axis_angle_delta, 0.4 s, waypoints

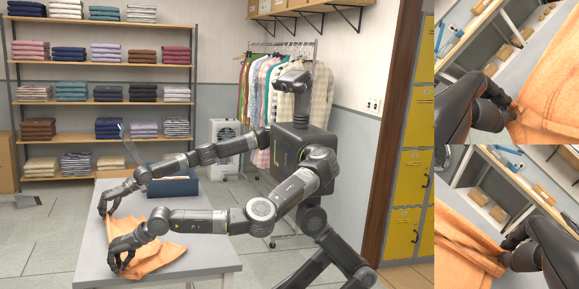R 787 -125 27, 33 9 -94, 91 23 34, 0, tips 16 41 125, 22 53 127, 8 51 126, -12 47 122, -28 49 109. L 723 247 26, 15 -4 -99, -94 29 -15, 0, tips 14 -37 124, 22 -51 126, 4 -52 127, -12 -47 122, -27 -49 110. Base. Camera 683 1308 713, -23 -94 -26, -97 23 4

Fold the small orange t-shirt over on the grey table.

right position: 0.0 -0.1 -0.1; rotation: 0.58 0.72 -0.37 0.1; gripper: 2.3; thumb: -0.1 -2.1 0.0; index: -0.1 2.4 0.0; middle: -0.4 2.7 0.0; ring: -0.2 3.2 0.1; little: -0.2 3.1 0.2
left position: 0.0 0.2 -0.2; rotation: 0.72 0.67 0.16 0.4; gripper: 0.9; thumb: 0.1 1.0 0.0; index: -0.1 -1.6 0.1; middle: 0.0 -1.5 0.0; ring: -0.1 -2.1 0.1; little: -0.2 -2.6 0.1
base: 0.0 0.0 0.0
